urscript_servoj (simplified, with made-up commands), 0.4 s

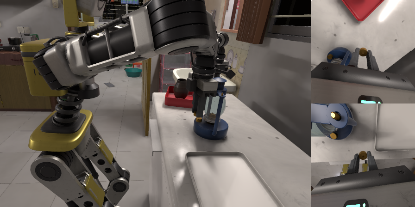R joints 115 31 -113 104 -71 76 55, 424 -109 139, 0 0 -100, 19 -98 0, 24. L joints 109 21 -117 64 -65 81 150, 560 156 140, 0 0 -100, 92 39 0, 23. Torso joints 399. Base. Camera 239 -681 412, 7 92 -40, 100 -6 5
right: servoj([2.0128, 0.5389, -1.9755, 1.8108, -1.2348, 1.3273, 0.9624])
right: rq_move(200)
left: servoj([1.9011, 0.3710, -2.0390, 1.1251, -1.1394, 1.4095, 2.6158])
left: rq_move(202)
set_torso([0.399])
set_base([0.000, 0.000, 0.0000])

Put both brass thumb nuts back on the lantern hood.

right: servoj([2.0336, 0.3933, -1.8254, 1.4140, -1.1372, 1.5757, 0.3416])
right: rq_move(255)
left: servoj([2.0336, 0.2495, -1.9634, 1.0741, -1.0535, 1.5623, 2.7531])
left: rq_move(225)
set_base([0.000, 0.000, -0.0003])
